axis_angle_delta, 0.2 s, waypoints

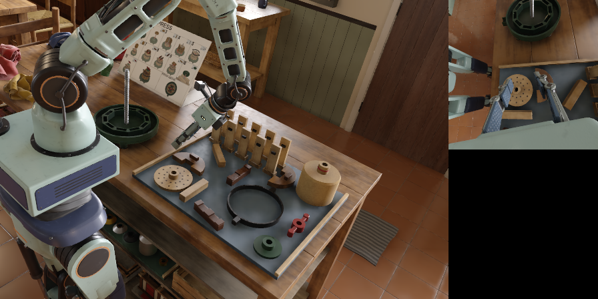R 403 -32 148, -11 52 -85, 98 21 0, 56. Base. Camera -375 -702 830, 69 45 -56, 63 -77 15

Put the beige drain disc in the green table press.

position: -2.3 -2.7 -3.9; rotation: 0.30 0.07 0.95 10.5
base: 0.0 0.0 0.0
